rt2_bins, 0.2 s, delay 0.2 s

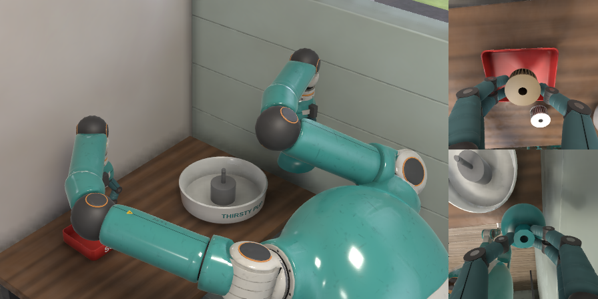R 390 -248 187, 0 -1 -100, 6 -100 1, 23, tips 0 -20 145, 12 20 146, -12 19 146. L 619 213 79, 0 0 -100, 0 -100 0, 46, tips 0 32 145, 12 -31 146, -12 -31 146. Camera -625 1011 1228, 60 -58 -55, -69 -72 2

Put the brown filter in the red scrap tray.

0 128 128 128 128 128 128 239 128 128 128 128 128 128 128 128 128 128 128 128 128 128 128 193 128 128 128 128 128 128 128 128 128
